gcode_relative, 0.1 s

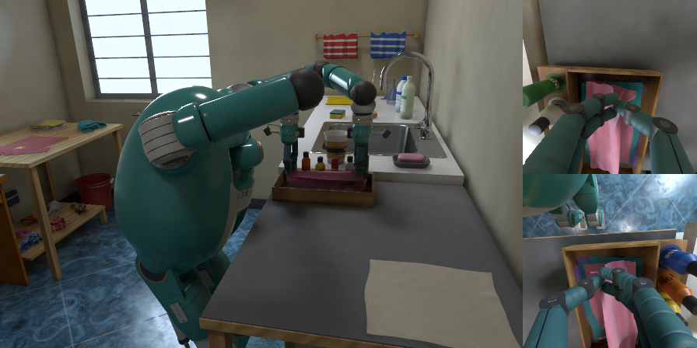R 221 199 87, -1 1 -100, -5 100 1, 0, tips 0 -17 143, 12 -7 143, -12 -5 143. L 438 220 87, 0 1 -100, 5 -100 -1, 0, tips 0 15 144, 12 3 144, -12 3 144. Base. Camera 516 -1000 524, -29 89 -35, 95 30 -4

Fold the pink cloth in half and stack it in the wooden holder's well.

T1 G91 G1 X-0.1 Y-3.0 Z-5.3
T2 G91 G1 X0.2 Y-2.6 Z-4.6 A0.0 B0.0 C0.0 S0.5
